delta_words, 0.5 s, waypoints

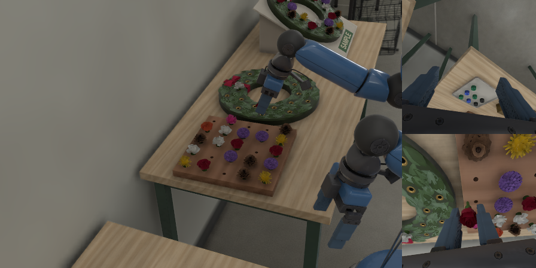R 129 779 1210, -34 94 9, -25 0 -97, 27. L 209 730 681, -30 95 -2, 8 0 -100, 94. Base. Camera 1618, -4 58 81, 100 7 0

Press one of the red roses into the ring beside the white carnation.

R left 94 up 2 away 179 ccw 11 close 2 L left 1 away 1 B500500500
